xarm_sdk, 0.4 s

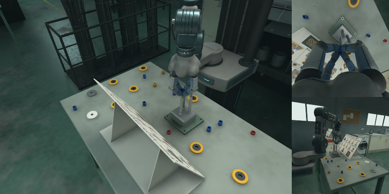R 465 199 1030, 0 0 -100, 0 100 0, 12, tips 0 -16 156, 15 0 155, 0 14 155, -15 0 155. Base. Camera 894 598 1503, -41 -64 -65, -80 59 -6
arm.set_servo_cartesian([464.8, 198.9, 1030.0, 180.0, 0.1, 180.0])
arm.set_gripper_position(62)
arm.move_thumb(0.0, -16.4, 155.8)
arm.move_index(15.4, 0.0, 155.3)
arm.move_middle(0.0, 14.2, 155.4)
arm.move_ring(-15.2, 0.0, 155.3)
base.move(0.0, 0.0, 0.0)

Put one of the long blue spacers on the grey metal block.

arm.set_servo_cartesian([464.3, 198.2, 1010.1, 180.0, 0.1, 180.0])
arm.set_gripper_position(0)
arm.move_thumb(0.0, 0.6, 146.3)
arm.move_index(-9.9, 0.0, 139.5)
arm.move_middle(0.0, -10.5, 139.8)
arm.move_ring(10.0, 0.0, 139.5)
base.move(0.1, 0.0, 0.0)
